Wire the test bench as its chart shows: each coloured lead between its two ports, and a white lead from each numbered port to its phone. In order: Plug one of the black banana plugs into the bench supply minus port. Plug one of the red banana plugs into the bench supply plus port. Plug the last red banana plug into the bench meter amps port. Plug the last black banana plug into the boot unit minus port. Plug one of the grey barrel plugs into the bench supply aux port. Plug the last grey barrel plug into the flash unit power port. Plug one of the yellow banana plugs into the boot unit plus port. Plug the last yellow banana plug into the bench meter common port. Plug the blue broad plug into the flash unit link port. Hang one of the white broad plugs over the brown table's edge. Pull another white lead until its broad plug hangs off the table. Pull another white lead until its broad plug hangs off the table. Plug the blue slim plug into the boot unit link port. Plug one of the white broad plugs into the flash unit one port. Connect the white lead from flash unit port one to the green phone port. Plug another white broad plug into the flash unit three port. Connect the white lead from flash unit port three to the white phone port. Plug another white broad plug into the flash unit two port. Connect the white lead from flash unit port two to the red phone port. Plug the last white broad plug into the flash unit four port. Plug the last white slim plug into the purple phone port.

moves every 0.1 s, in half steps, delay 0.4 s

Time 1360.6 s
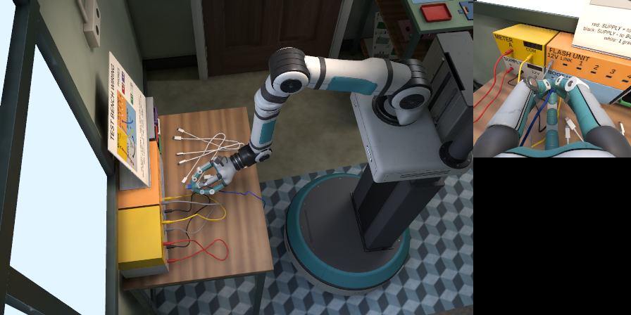C560 R463856432412522459488575565008t500490646i510497646m509510646r493509645l486494646e537743459

R478504499
R492498501
R500498502
hold
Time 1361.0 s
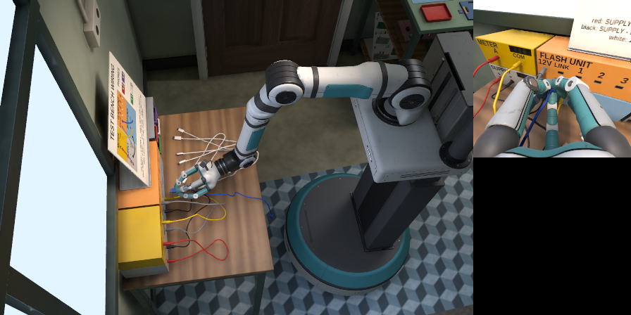C560 R451859431411518458485576563008t500490646i510497646m509510646r493509645l486494646e537751459

hold
hold
hold
hold
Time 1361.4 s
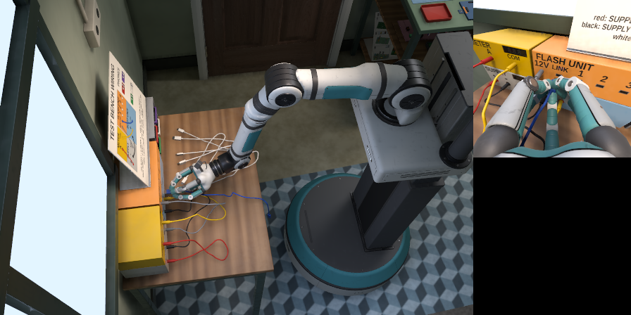C560 R448860431411518458485576563008t500490646i510497646m509510646r493509645l486494646e536752459

hold
hold
hold
hold
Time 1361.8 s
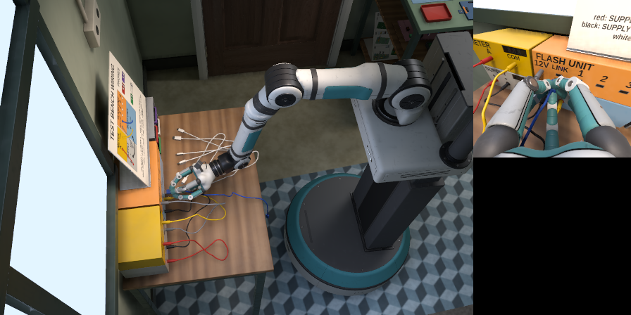C560 R448860431411518458486576563008t500490646i510497646m509510646r493509645l486494646e536752459

hold
hold
hold
R498498502500500504500
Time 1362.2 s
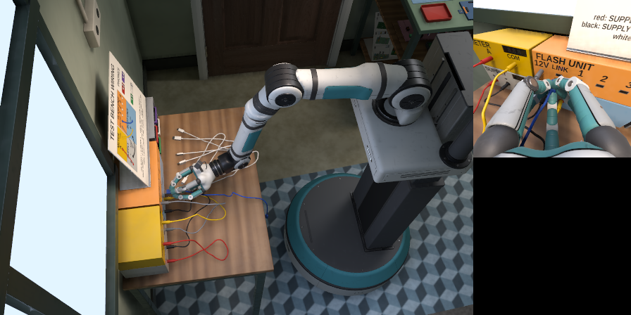C560 R448860431411518458486576563008t500490646i510497646m509510646r493509645l486494646e536752459

R492498501499500506500
R490500501497500506500
R490498499497500506500
R492498499
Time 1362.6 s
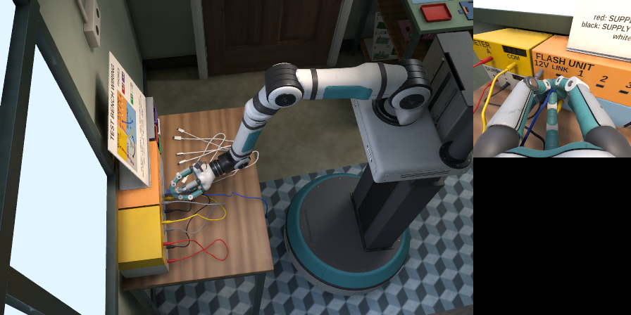C560 R448860431411518458486576563008t500490646i510497646m509510646r493509645l486494646e536752459

R494498501
R494496501
R494496501
R492496501
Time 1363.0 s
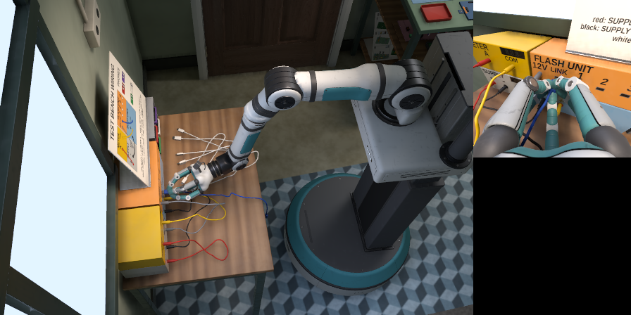C560 R446860431410514458482576562008t500490646i510497646m509510646r493509645l486494646e536756459

R490496501
hold
hold
R488496499
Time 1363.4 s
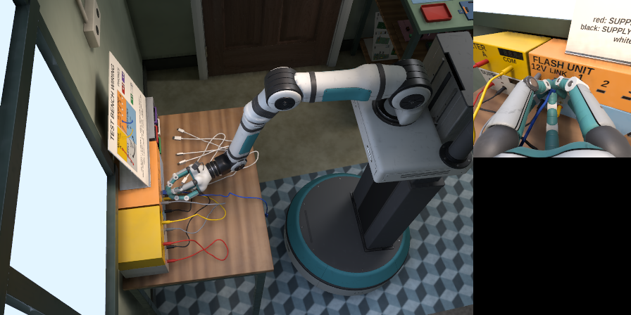C560 R445861430410514458482576562008t500490646i509497645m509510646r493509645l486494646e536756459

R486496498
R486494500
R484494500
hold
